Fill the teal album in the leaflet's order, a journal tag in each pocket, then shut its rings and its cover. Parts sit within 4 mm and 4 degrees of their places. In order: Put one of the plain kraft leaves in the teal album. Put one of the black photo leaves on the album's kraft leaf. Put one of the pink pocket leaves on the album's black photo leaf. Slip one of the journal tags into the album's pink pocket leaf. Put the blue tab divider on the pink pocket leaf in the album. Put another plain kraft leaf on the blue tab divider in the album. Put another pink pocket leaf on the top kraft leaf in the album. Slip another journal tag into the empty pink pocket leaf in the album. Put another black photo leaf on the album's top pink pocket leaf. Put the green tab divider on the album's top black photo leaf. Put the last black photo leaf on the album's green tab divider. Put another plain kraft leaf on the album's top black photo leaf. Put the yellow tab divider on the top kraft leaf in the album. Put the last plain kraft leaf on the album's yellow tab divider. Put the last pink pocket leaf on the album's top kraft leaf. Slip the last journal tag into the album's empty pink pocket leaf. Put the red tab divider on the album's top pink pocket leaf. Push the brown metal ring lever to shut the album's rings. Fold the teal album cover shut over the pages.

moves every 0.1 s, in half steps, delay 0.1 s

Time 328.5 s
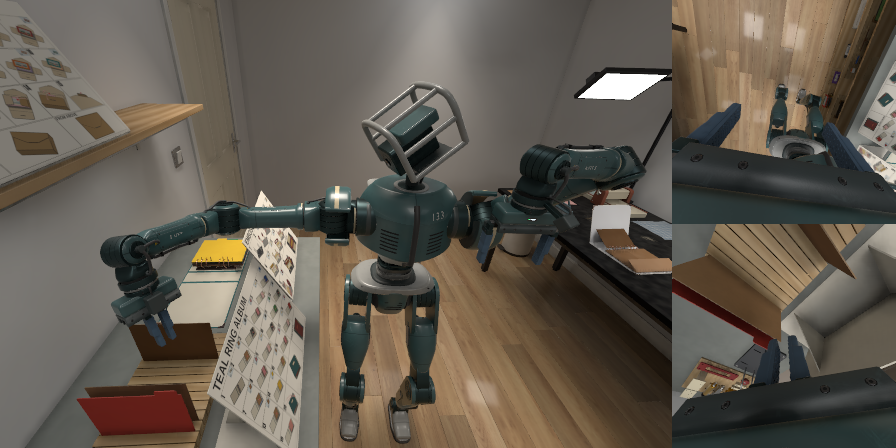C529 R414641363519597484545506589013e426607440 L599599384499600499400499501110e665557418

R494504504510442527500
R494502504511446523500
R495500503511458516500
R497500501507472511500
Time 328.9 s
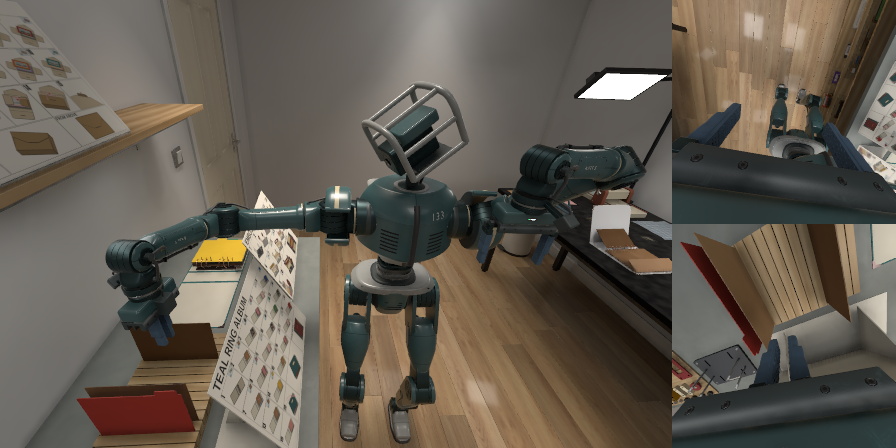C529 R413641364504600496504504600013e427607436 L599599384499600499400499501110e665557418

R497502501504486506500
hold
hold
hold
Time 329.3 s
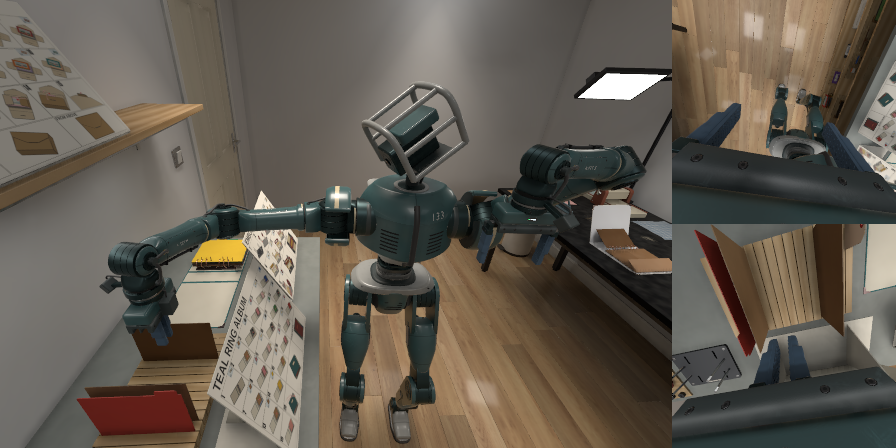C529 R412642364500600499495501600013e427607435 L599599384499600499400499501110e665557418

R492506491
R482516479
R469528462498500499500
R460538449
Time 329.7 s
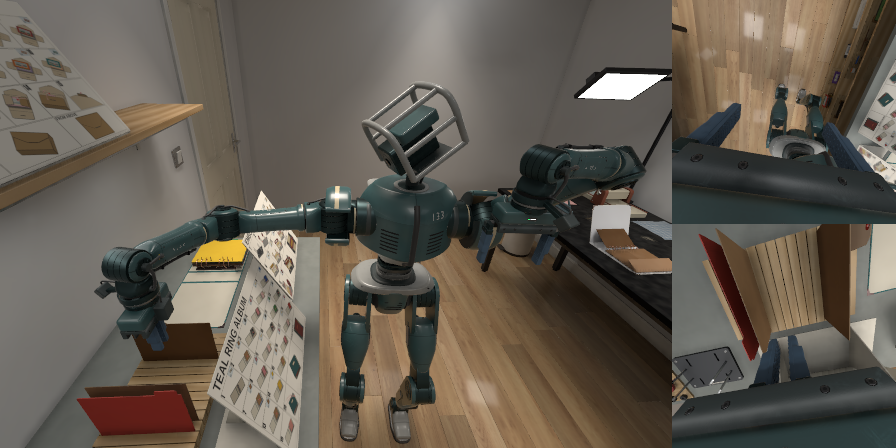C529 R408645360501600499495501600013e428607431 L599599384499600499400499501110e665557418

R455544445
R458546448
R471546461
R485544476
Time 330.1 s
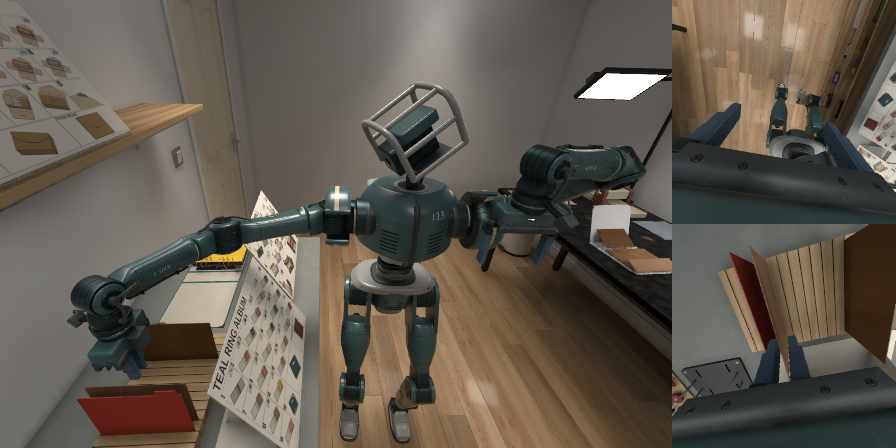C529 R400655349501600499495501600013e434608416 L599599384499600499400499501110e665557418

R493538489
R497532497
R498522499
R500514500
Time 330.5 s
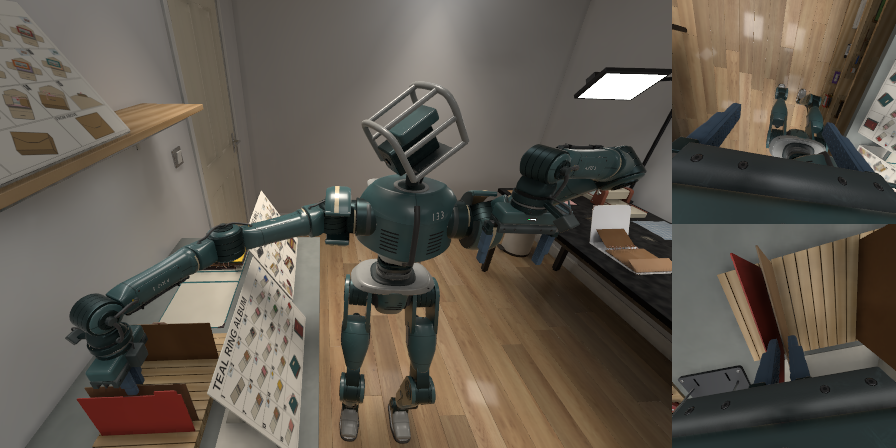C529 R399662348501600499495501600013e434611415 L599599384499600499400499501110e665557418

hold
R500502500
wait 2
R500500500500500500487
hold
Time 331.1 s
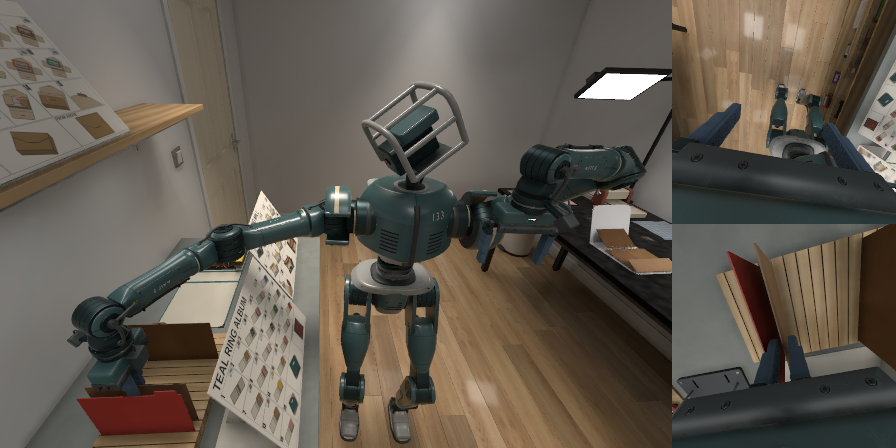C529 R399662348501600498495502600013e434611415 L599599384499600499400499501110e665557418

hold
hold
hold
hold
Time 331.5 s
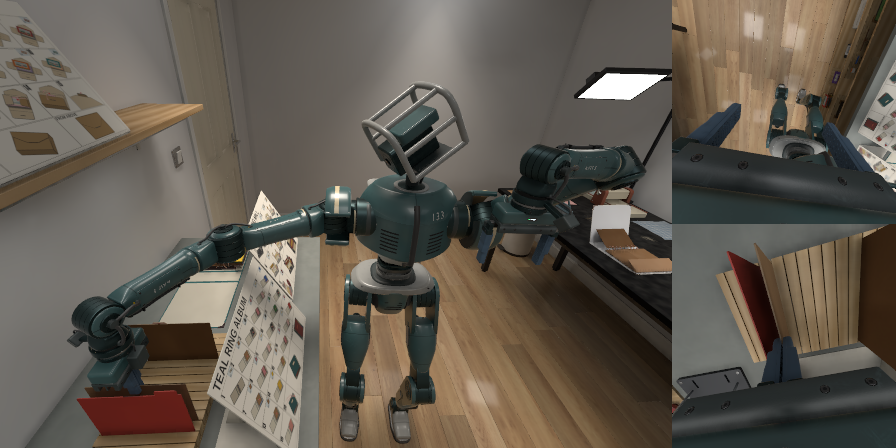C529 R399662348501600499495501600000e434611415 L599599384499600499400499501110e665557418

R500498500
R500492500
R500482500
R498466499499500502500
R494450498500500506500
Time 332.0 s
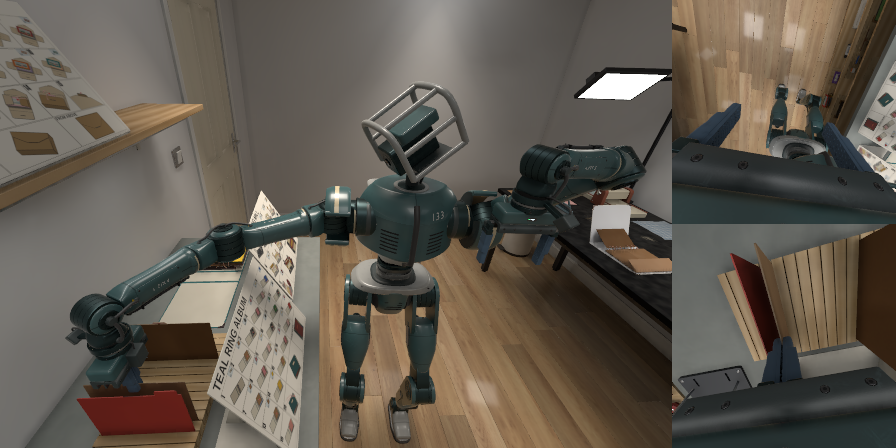C529 R399658348500600499495501600000e434610415 L599599384499600499400500501110e665557418

R486432497498500518500
R478418497498500531500
R466404499499500542500e495462515
R461394497497500547500
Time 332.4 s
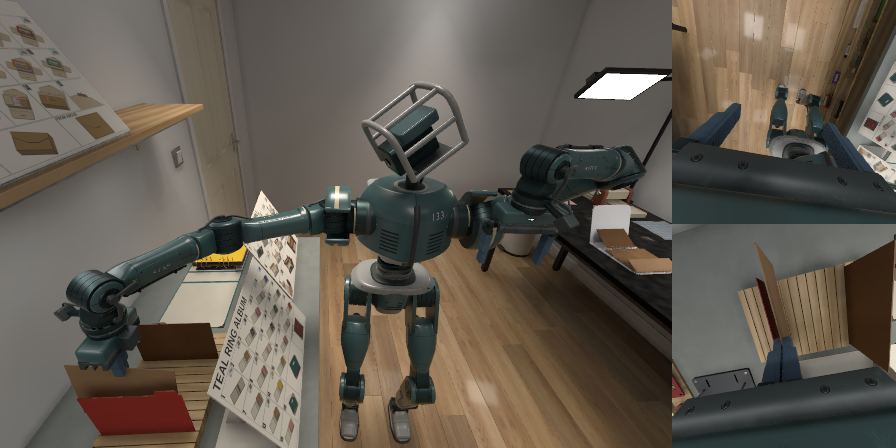C529 R394641347479598497494501600000e434603417 L599599384500600499400500501110e665557418

R459390497497500552500
R459388497497502554500
R461388497497502552500
R461386497497500552500
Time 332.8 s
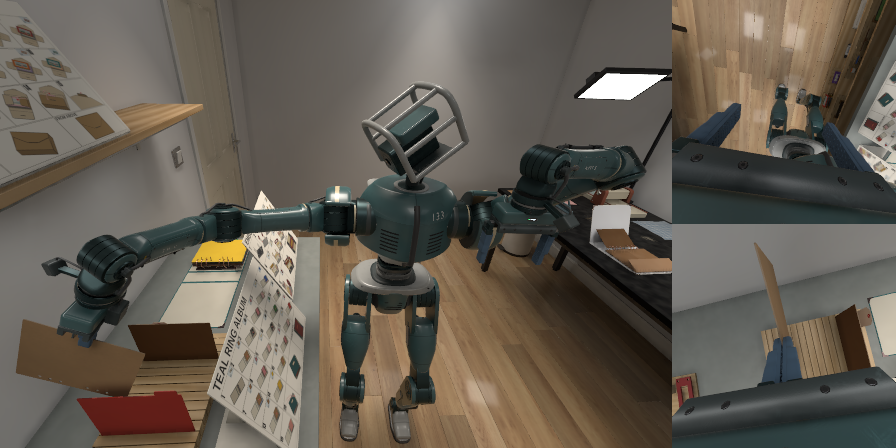C529 R386617347444582495495502600000e434597418 L599599384500600499400500501110e665557418

R472394497494502549500
R487410494487504538500
R518446491475508519500
R549484491463512498500
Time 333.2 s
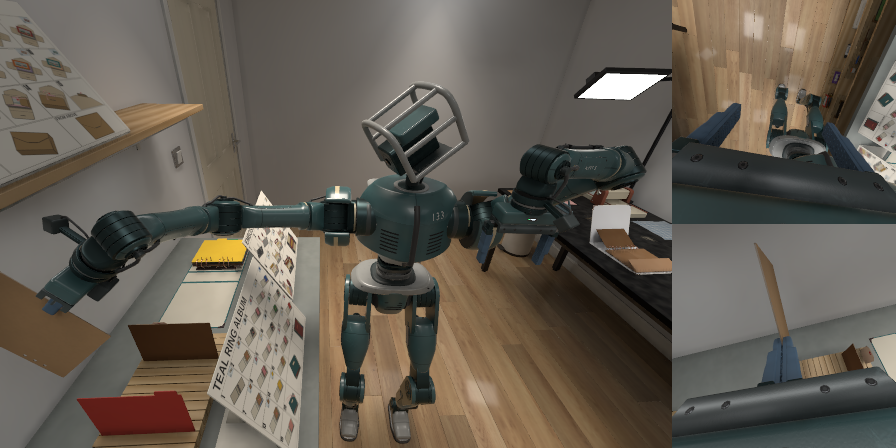C529 R384598346424564490497512599000e434594420 L599599384499600499400499501110e665557418

R577512490451518481500
R592526489447520469500
R599532487447520463500
R601534488448522459500
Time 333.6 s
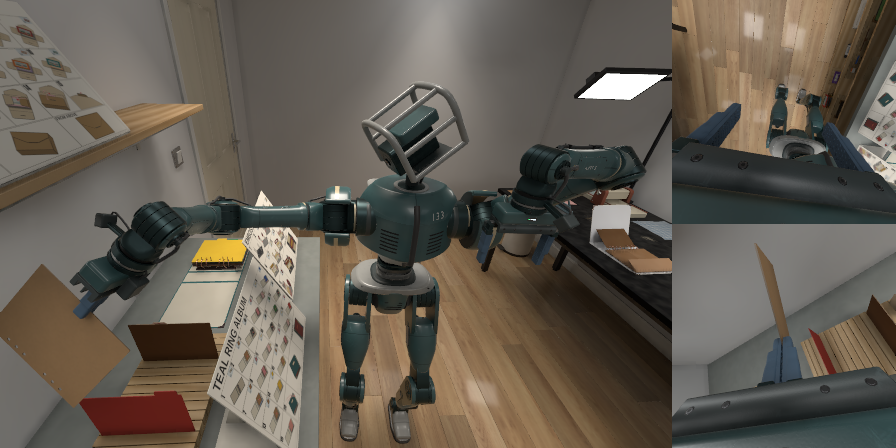C529 R402602343434571474515546587000e431597424 L599599384499600499400499501110e665557418

R599534489453522459500
R590530488457520460500
R570522492468516468500
R546516494480512477500
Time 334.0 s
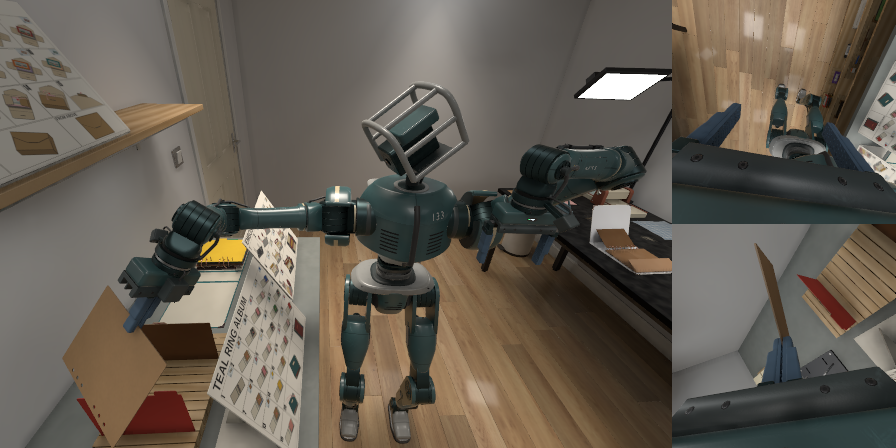C529 R421608341450576459541562566000e429601428 L599599384499600499400499501110e665557418

R522508497490506486500
R509504499
hold
hold
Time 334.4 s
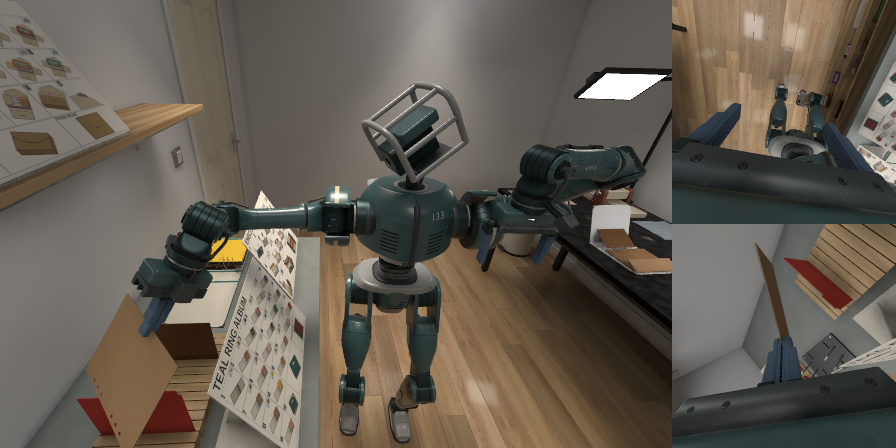C529 R424609341454577457547563562000e429601428 L599599384499600499400499501110e665557418

B499500499
B492498492
B480495479
B465493463
B453491451
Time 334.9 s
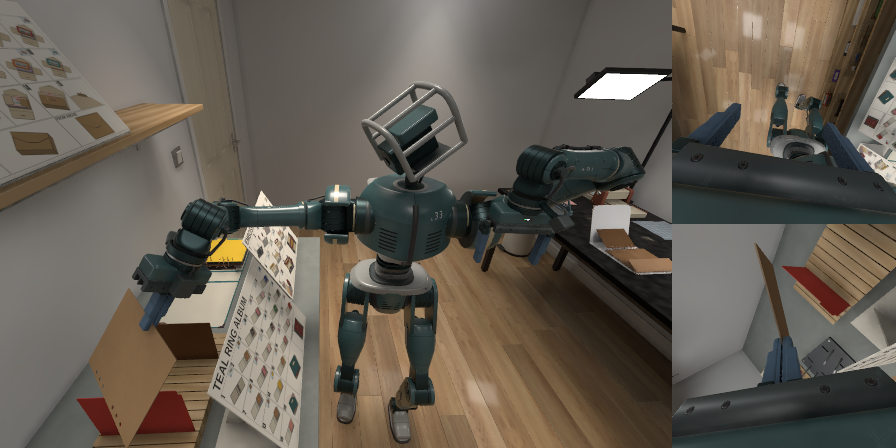C529 R418609352452578460549562561000e426601444 L595599387499600500400499505110e661557420

B445490442
B442490439
B442490438
B447490444
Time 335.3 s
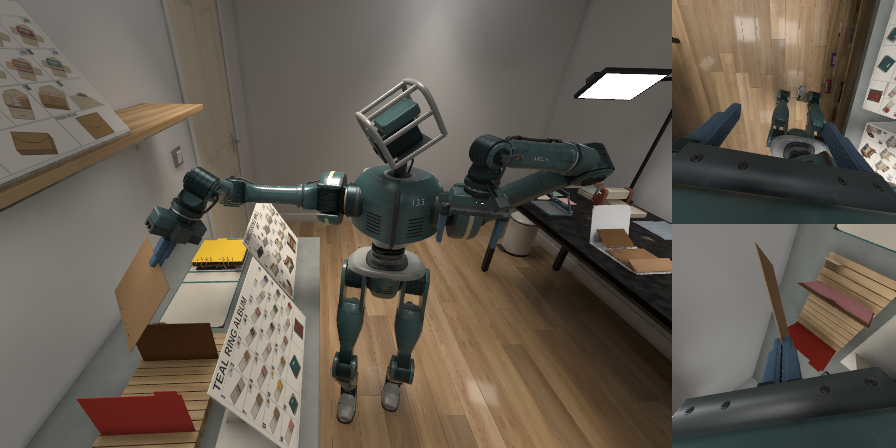C529 R397609403446578468559562551000e421601493 L578599407499600500403500523110e648557428

B455491452
B467494464
B481496478
B492498490
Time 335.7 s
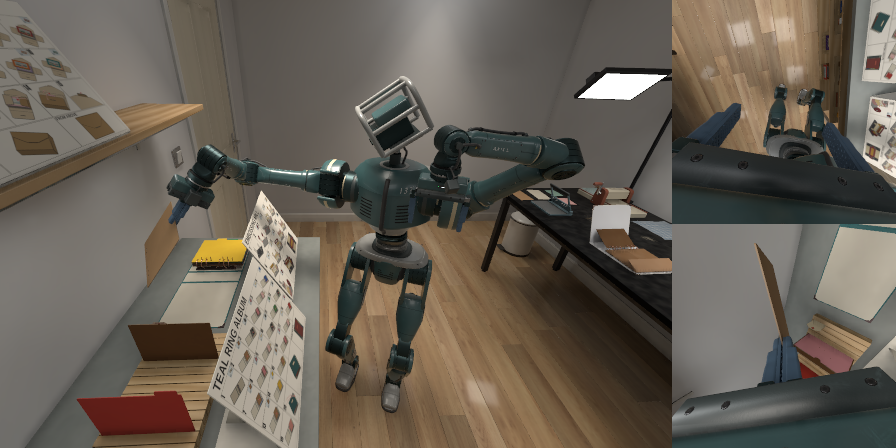C529 R388609443442577475565563542000e423601524 L567598424499600499406500535110e641557433

B492494489
B482488477
B469480462
B458475450
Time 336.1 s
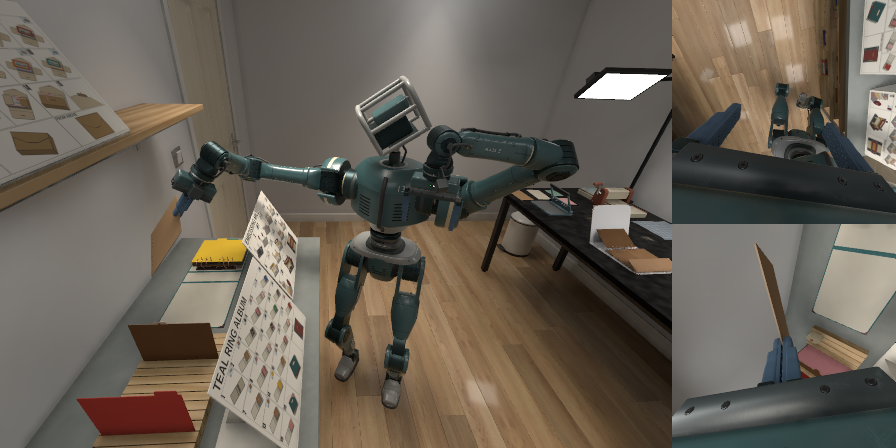C529 R384609457440578479568562539000e423601541 L562599429499600500408499540110e634557436

B452471442
B450470440
B451471441
B455474445
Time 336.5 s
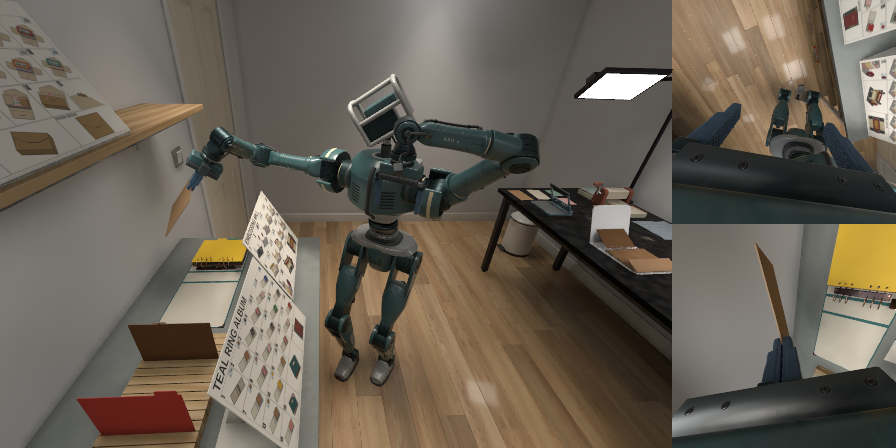C529 R374609513438578489573562527000e427601589 L544599454499600500417500555110e617557449

B463478454
B472483466
B484490480
hold
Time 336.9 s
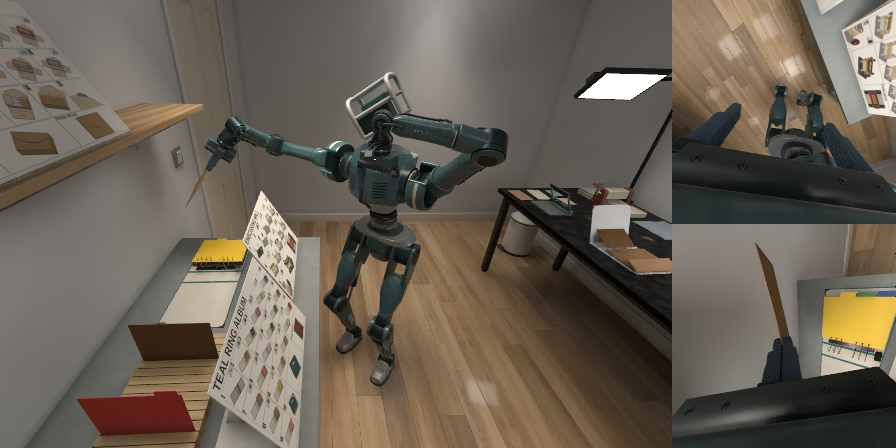C529 R373609554437578497576563517000e434601618 L535598474499600500424500565110e607557457

R500500494
hold
hold
hold
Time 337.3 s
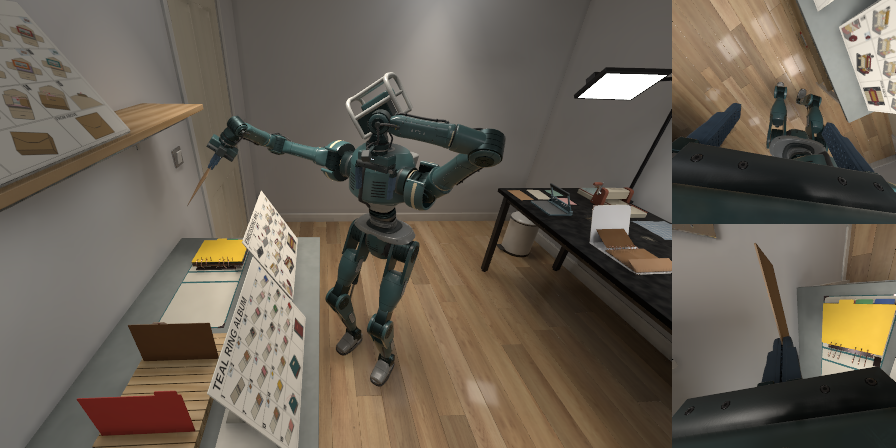C529 R373609554437578497576562517000e434601617 L535599473499600500425499566110e607557457

hold
hold
hold
hold
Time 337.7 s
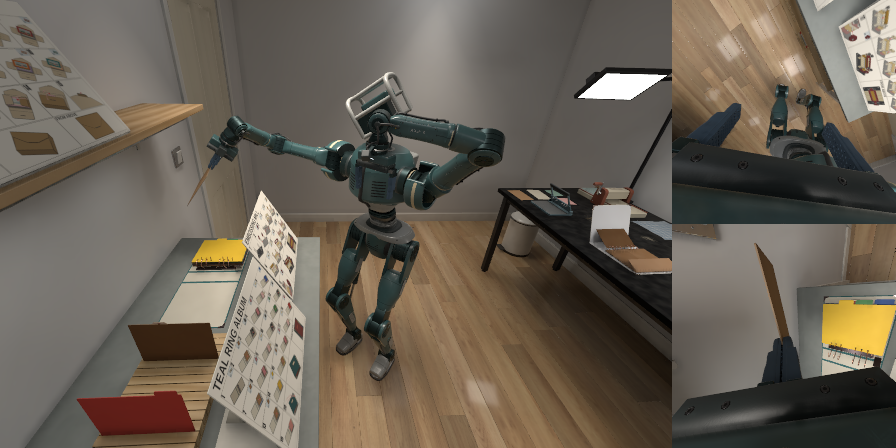C529 R373609554437578497576562517000e434601617 L535599474499600500425499566110e607557457

E505500
E525499
E557499
E591498
